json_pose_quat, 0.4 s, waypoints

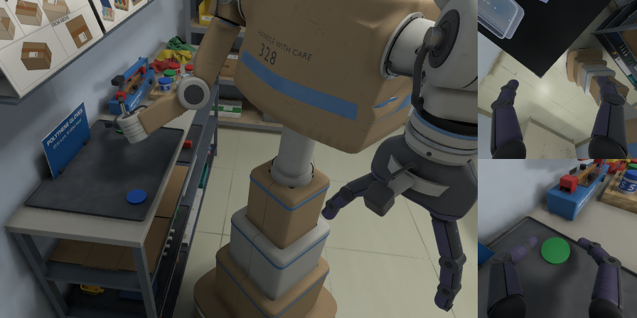R 275 -602 46, -20 -86 -47, -97 23 0, 67, tips 0 -42 146, 0 42 146. L 349 398 418, 0 0 -100, 0 -100 0, 126, tips 0 75 146, 0 -74 147. Base. Camera 638 462 722, -53 -58 -62, -77 63 6
{"right": {"position": [0.275, -0.602, 0.046], "rotation": [0.402, 0.532, -0.673, 0.320], "gripper": 0.067, "thumb": [0.000, -0.042, 0.146], "index": [0.000, 0.042, 0.146]}, "left": {"position": [0.349, 0.398, 0.418], "rotation": [0.001, 1.000, 0.000, -0.001], "gripper": 0.126, "thumb": [0.000, 0.075, 0.146], "index": [0.000, -0.074, 0.147]}, "base": [0.000, 0.000, 0.000]}

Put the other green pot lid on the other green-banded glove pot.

{"right": {"position": [0.277, -0.603, 0.013], "rotation": [0.404, 0.531, -0.672, 0.320], "thumb": [0.000, -0.041, 0.146]}, "left": {"position": [0.348, 0.398, 0.418], "rotation": [0.000, 1.000, 0.000, -0.001]}}
